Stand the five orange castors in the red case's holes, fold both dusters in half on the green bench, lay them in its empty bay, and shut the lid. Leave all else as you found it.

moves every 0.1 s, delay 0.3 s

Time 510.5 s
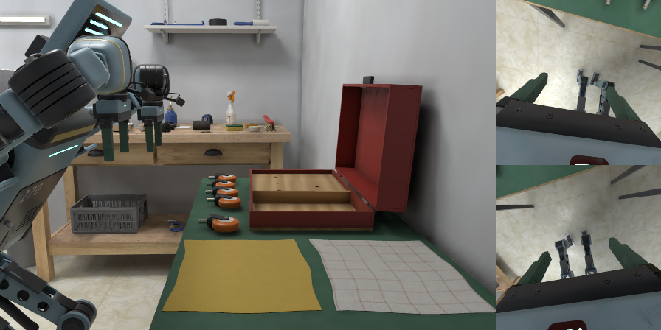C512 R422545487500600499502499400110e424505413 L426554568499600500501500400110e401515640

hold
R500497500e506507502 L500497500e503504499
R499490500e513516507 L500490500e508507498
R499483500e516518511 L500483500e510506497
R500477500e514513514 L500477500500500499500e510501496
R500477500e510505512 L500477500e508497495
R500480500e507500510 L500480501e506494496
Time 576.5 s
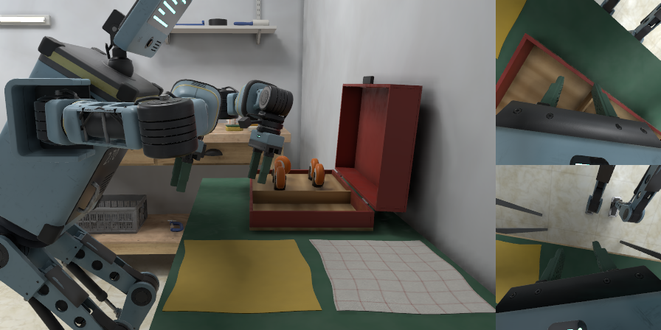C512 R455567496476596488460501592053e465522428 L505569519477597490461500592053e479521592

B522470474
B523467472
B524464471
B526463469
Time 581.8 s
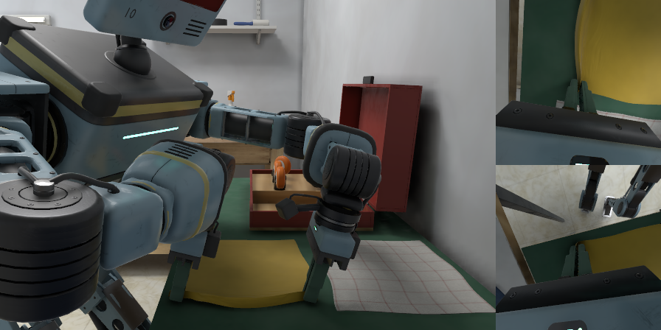C512 R470589404474597501500499600002e456536332 L524590405475597502501498600006e532532480

R501468524499500501500 L499468524
R502467528 L500467529e509482530
R502469532e527479529 L500470533e507482533
R501473536 L500473537
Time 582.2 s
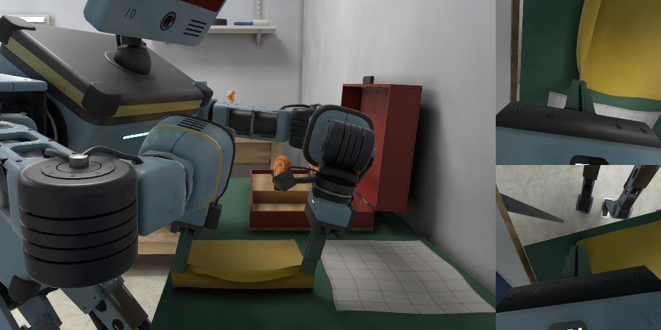C512 R470578411474597500500500600002e463532337 L524580412475597500501500600003e536529488

R501477539 L500477539500500500500
R500486540500499500500 L500487540
R500496539 L501496540
R500507537 L501508538e499504538
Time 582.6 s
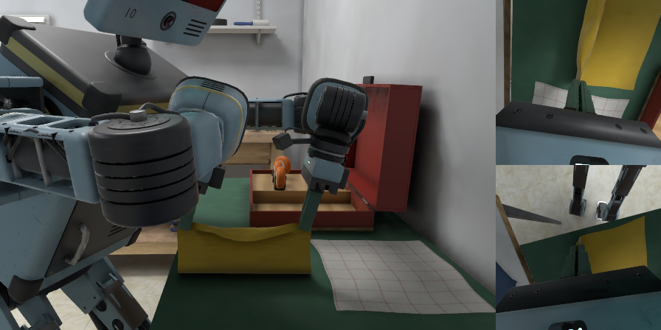C512 R471564428474597499500501600002e478522353 L524566429475597499500501600003e539521507

R501517535 L500517535e497506536
R500524530501500500500 L500524530
R500527525 L501528525
R500529520 L501531520
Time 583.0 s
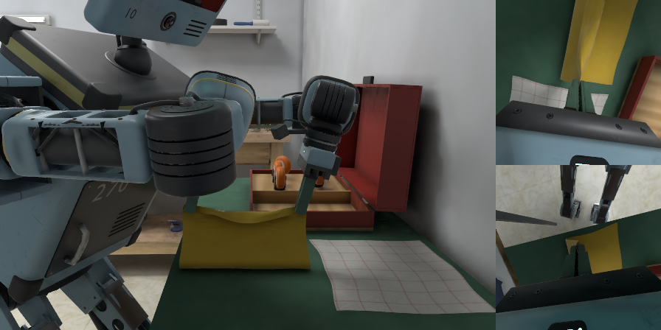C512 R471566444474596498499501600002e485522369 L524568446474597499500501600003e539523524

R500530516 L501530516500499500500
R500527512 L501527512
R500523510 L500523509
R499517507 L500517506
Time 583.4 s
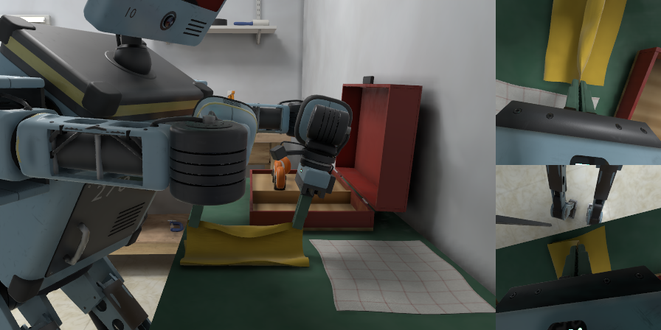C512 R471577453474596499499501600002e487527377 L524579455474597499500501600003e537528532

R499510504500500500527 L501510504500500500528
R500505502 L500506503
hold
hold
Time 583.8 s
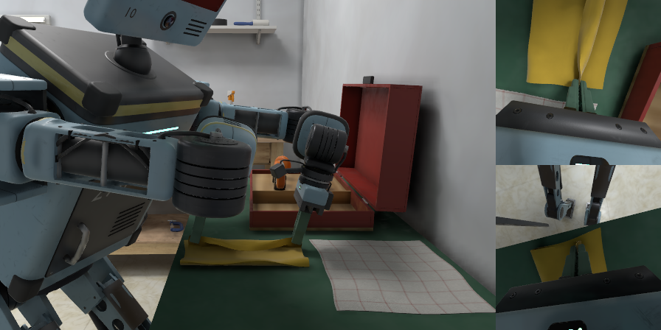C512 R471586457474596499499501600002e488532381 L524588458474597499500501600003e535533536

hold
hold
R500500501 L500499500501500500500
R500500505503500500500 L501500505503500500500e501495500
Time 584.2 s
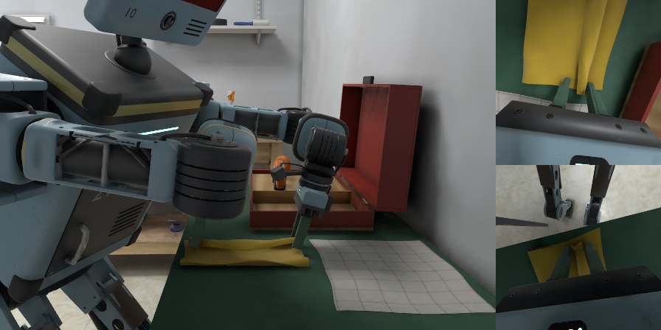C512 R471587457474596499499501600029e488533382 L524589459474597499500501600031e535533537

R500500511506500500500 L501501511505500500500
R500501519509500499500 L500501520508500500500
R501501526511500499500 L500501526512500500500
R501497528512500500500 L500498527513500500500
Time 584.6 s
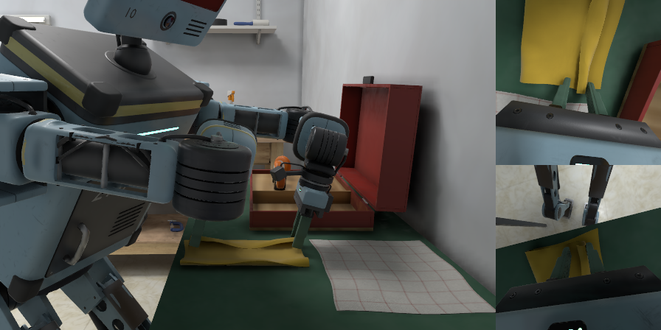C512 R471587459474596503499496600029e488534382 L525589461474596503500497600031e535532537

R501490525512500500500 L501490525511500500500
R500476517508500500500 L500476518508500500500
R500464510505500500500 L500464511505500500500e501480501
R500466505 L500466505
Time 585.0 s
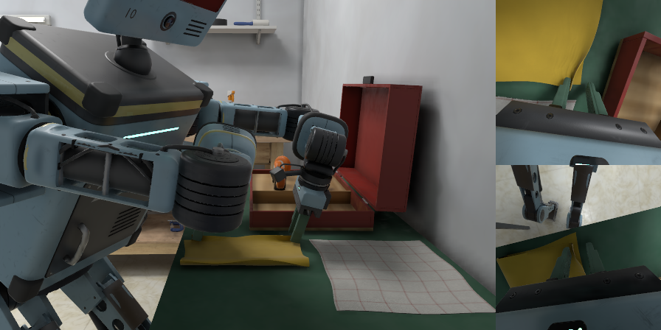C512 R471586469474595517498482598029e488538384 L524588471474595518500482598031e535531538

R499475502501500500500 L500475502502500500500
R500487501 L500487501
hold
L500500500
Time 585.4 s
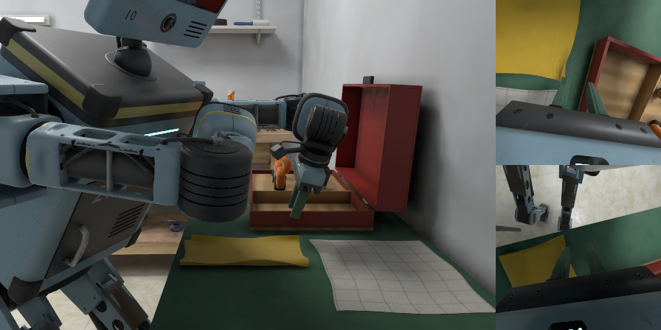C512 R471572474475594524498475597029e489533385 L525574476474594524499475597031e535523540

R500500500
R500500499500500500523 L500500499500500499523
R503499496501497498500 L503499496500497498500
R507498492501492496500 L507498491500492496500
R512497487501486493500 L513496484499486493500
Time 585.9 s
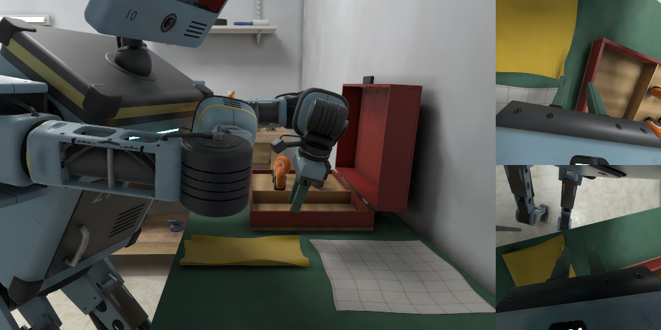C512 R471571474475594524498475597030e489532385 L525573476474593525499474597031e535523539

R516495482502481490500 L519494477499481491500
R520494476503475488500 L524492471499475488500
R523494472503471486500 L528492467499470487500e505489477
R525494470502470485500e494489476 L529492465498469487500e503488477
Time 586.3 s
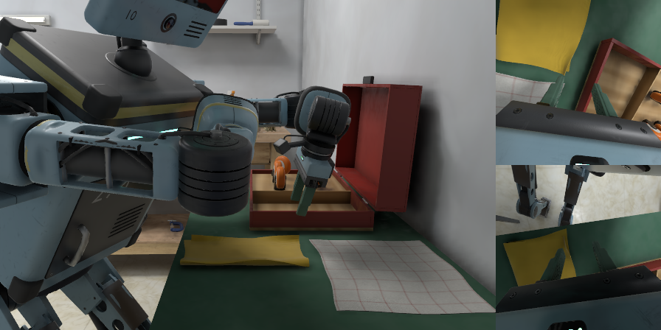C512 R475570469478595522481474595052e488531381 L529572470478595520482476595054e536521536

R525493470500469485500 L529493465497469487500e503490477
R525494471499468485500 L529494465496468487500
R524496472499468486500 L529496465495468488500
R525496471498468486500 L530496465493468489500
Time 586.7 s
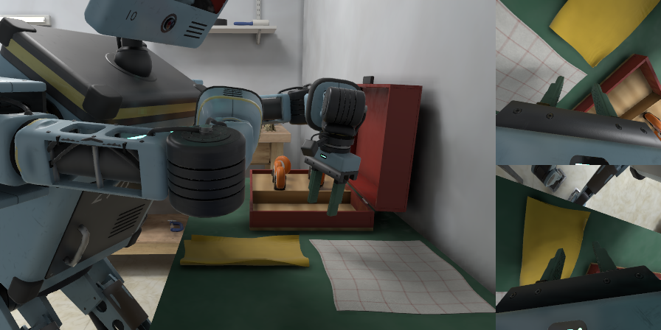C512 R485567457490598518439479576052e486526371 L541568456490599511439485578054e538516525

R525496471497468486500 L530495465492468490500
R525497471496468487500 L529496465491468491500
R525497471494469488500 L529497465490468492500e499496477
R525497470493469488500 L529498465489468492500
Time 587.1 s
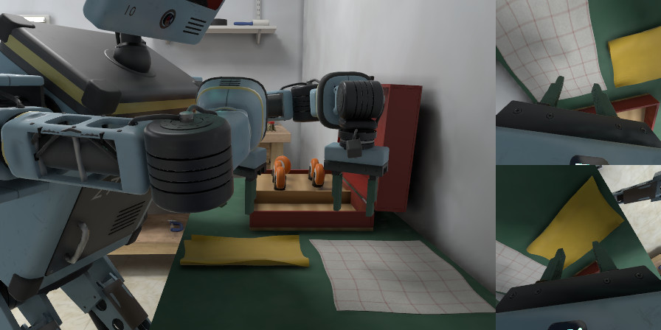C512 R496565445502599514408497538052e482524362 L554566441504600502409503541054e539515515

R525498471493468488500 L530498465488468493500
R525499471492468488500 L529500465487469494500
R525499471490469488500 L529500465486469495500
R524499471489469489500 L529501465484470495500
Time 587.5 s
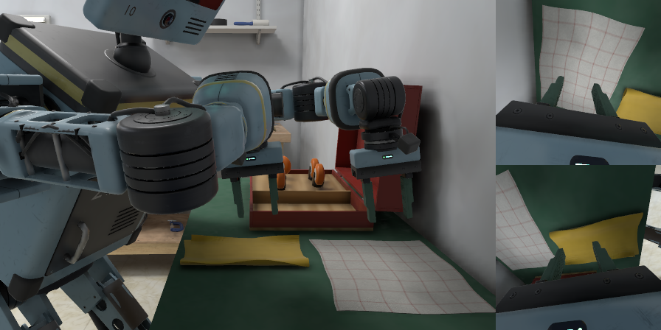C512 R507564432514598510402515491052e477522353 L567565425518598492402517492054e538515503

R524500471488469489500 L529502465483470496500
R525500471488469490500 L528503466483471497500e492506472
R525501471487469490500 L526504469484474498500e491505472
R524502471485470490500 L521504475487480498500
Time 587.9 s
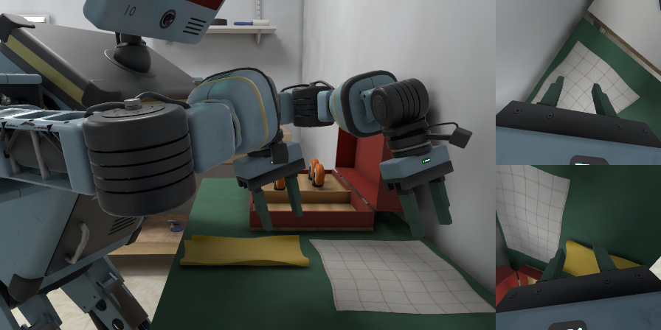C512 R517563419527596505421525445052e472520346 L580565410531593482418517445054e536518491

R524501472484471491500 L515505482490485498500
R524503473484472492500 L509505489494491499500
R522504474485474492500 L504505495497496500500
R517505479488479494500
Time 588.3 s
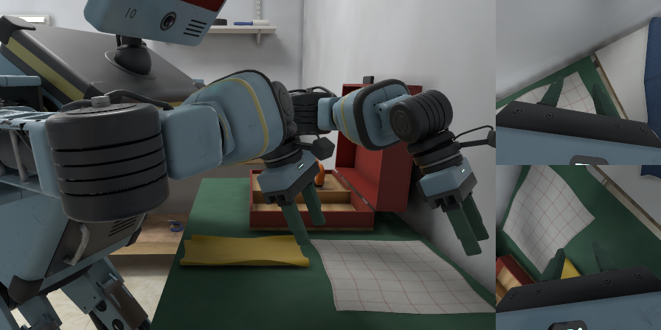C512 R527564408538593502453521414052e468519341 L589566399540588476441505419054e533520481

R512505485491485495500
R507505491495491497500 L500500500500500499500
R504504496497496499500
R501502499499499500500
